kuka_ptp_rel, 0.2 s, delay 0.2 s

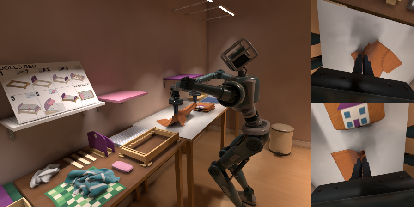R joints 107 36 -108 99 -78 80 -30, 471 -148 916, 2 0 -100, -100 0 -2, 4. L joints 118 46 -122 102 106 -75 138, 469 236 918, 2 0 -100, 100 0 2, 5. Torso joints 322. Base. Camera -254 1430 1362, 60 -76 -25, -80 -60 -7

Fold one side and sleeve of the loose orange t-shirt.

R: PTP_REL {A1 3.08, A2 0.89, A3 2.39, A4 2.22, A5 2.60, A6 2.80, A7 1.72}
R: GRIP(0.0)
L: PTP_REL {A1 3.88, A2 2.02, A3 1.78, A4 2.81, A5 1.14, A6 -3.71, A7 1.36}
L: GRIP(0.0)
